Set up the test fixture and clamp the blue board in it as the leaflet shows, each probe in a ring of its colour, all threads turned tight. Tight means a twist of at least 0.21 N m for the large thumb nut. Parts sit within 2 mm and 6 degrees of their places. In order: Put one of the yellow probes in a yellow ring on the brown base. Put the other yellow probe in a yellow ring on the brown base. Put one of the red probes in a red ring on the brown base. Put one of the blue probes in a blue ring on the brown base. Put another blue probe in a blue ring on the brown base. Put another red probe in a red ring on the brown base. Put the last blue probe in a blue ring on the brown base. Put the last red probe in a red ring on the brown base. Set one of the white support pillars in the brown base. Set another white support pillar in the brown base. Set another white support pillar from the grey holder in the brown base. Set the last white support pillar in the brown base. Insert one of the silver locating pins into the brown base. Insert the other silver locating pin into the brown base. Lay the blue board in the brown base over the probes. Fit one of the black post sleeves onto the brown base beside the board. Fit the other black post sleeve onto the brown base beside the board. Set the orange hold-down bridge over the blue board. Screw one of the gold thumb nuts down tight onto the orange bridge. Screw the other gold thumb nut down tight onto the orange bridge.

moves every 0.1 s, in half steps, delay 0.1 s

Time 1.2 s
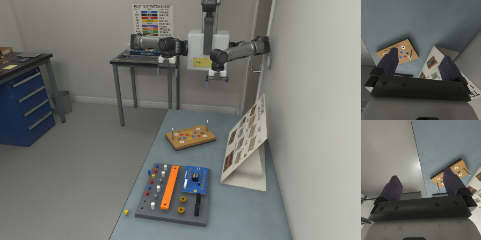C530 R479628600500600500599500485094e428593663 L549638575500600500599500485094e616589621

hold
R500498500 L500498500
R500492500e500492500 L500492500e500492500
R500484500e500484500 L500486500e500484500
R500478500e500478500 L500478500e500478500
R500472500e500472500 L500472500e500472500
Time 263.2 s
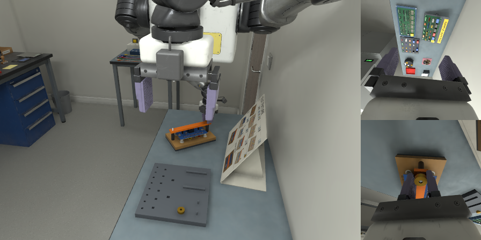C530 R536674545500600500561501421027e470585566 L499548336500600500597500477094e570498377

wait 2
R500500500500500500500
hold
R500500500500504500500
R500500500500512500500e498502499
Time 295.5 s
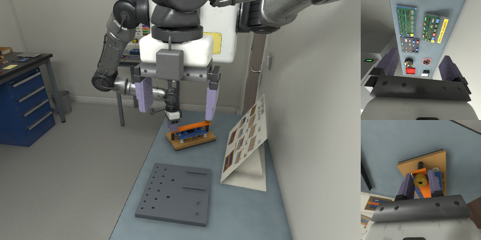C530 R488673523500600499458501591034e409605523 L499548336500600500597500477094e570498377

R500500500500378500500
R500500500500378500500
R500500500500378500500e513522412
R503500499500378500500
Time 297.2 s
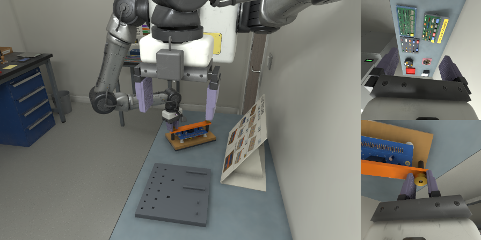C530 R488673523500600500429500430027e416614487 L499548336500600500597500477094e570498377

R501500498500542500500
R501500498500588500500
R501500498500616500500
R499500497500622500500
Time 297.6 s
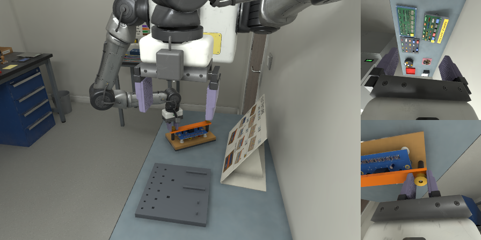C530 R488673523500600500411500454027e413613494 L499548336500600500597500477094e570498377

R499500497500622500500
R499500497500622500500
R497500496500622500500
R496500498499622502500e500478572
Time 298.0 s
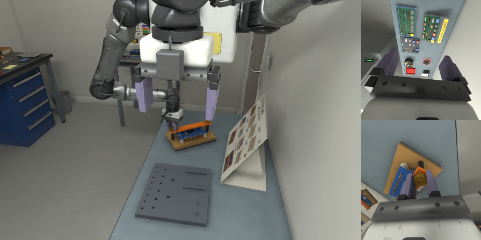C530 R489673523501600500414500551027e409608512 L499548336500600500597500477094e570498377

R496500498499622502500
R496500498499624502500
R496500498500622500500
R496500500500624500500e514474564
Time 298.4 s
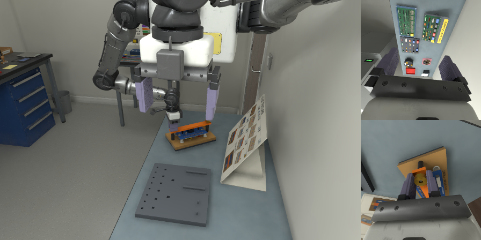C530 R489673523501600500485500599027e410604528 L499548336500600500597500477094e570498377

R496500500502624501500
R496500500502622501500
R496500500502622501500
R496500503502622501500e531470562
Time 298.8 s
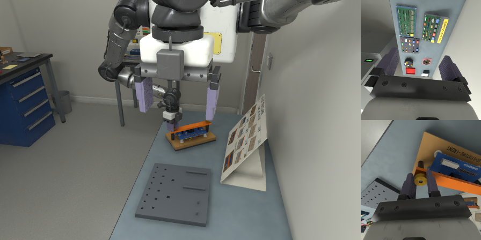C530 R489673523501600500568500574027e414598541 L499548336500600500597500477094e570498377

R496500503502624501500
R496500503500624500500
R499500502500624500500e548464559
R499500502502622501500
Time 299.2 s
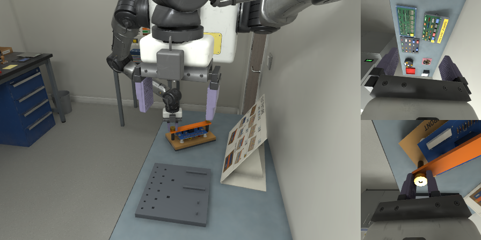C530 R488673523500600499600500493026e422591555 L499548336500600500597500477094e570498377

R499500502503622499500
R499500502500624500500e572458556
R499500502500624500500
R500500500500620500500
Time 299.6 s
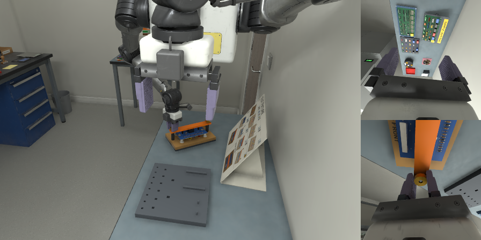C530 R488673523500600499557499418026e435583567 L499548336500600500597500477094e570498377

R499500502500582500500
R500500500500534500500
hold
R500500500
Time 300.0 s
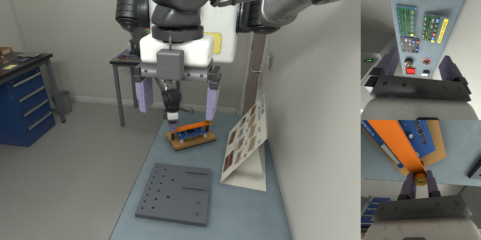C530 R488674523500600499512499401026e448576573 L499548336500600500597500477094e570498377

R500500500500500500510
R500500500500500500508e495504497
hold
hold
hold
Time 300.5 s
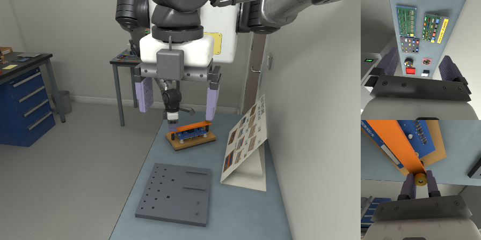C530 R488674523500600499512499401028e447577573 L499548336500600500597500477094e570498377

hold
R503500499500496500500
R503500499500460500500e445528475
R503500499500412500500e407548453
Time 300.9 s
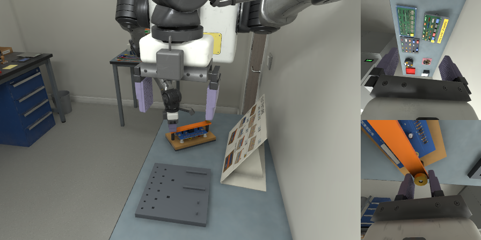C530 R488674523500600499513499401034e447577573 L499548336500600500597500477094e570498377

R496500498500384500500
R502500501502376501500e422544443
R499500502500376500500
R497502501500378500500
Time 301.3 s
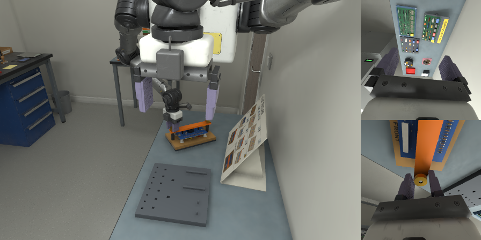C530 R489673523500600500576500436034e430586563 L499548336500600500597500477094e570498377

R499500502502380501500
R500500500502382501500
R501500498500382500500
R501500498501380498500
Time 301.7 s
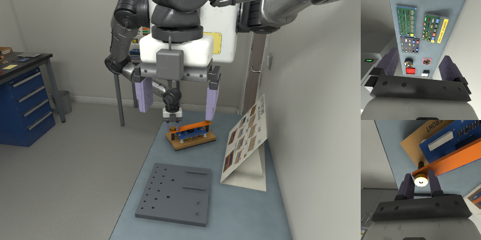C530 R488673523500600500598500518034e419593551 L499548336500600500597500477094e570498377

R500500500500378500500
R498500499500378500500
R502500501500378500500e477530433
R500502500500378500500
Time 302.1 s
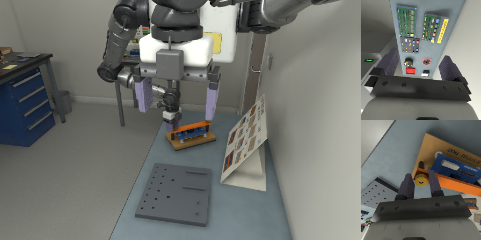C530 R488673523500600499548500588034e413599539 L499548336500600500597500477094e570498376

R500502500500378500500
R500500500502378501500
R501500498500376500500e495524425
R501500498500378500500
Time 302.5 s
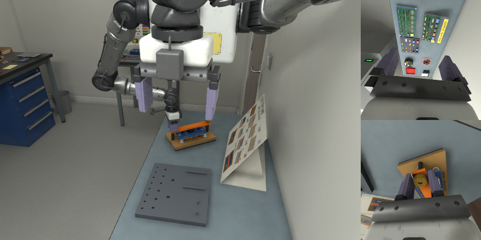C530 R488674523500600500462500593034e409605524 L499548336500600500597500477094e570498377

R500500500500378500500
R502500501500378500500
R500500500500376500500e512522414
R501500498500380500500
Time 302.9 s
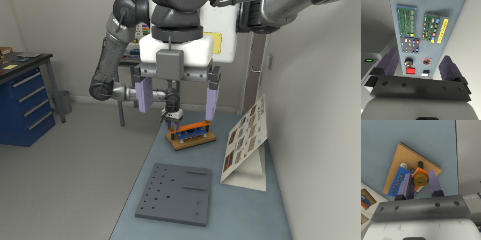C530 R488673523500600500408501539034e410609509 L499548336500600500597500477094e570498377

R501500498500414500500
R499500502502462501500
R498500504502492501500
R500500500
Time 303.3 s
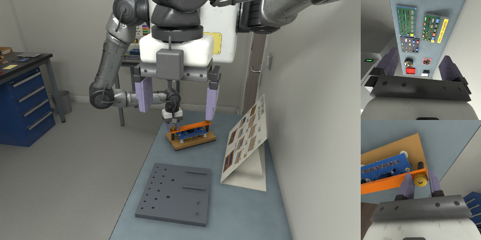C530 R488674523500600500405500468034e413612496 L499548336500600500597500477094e570498377

hold
hold
R500500500500500500482
hold
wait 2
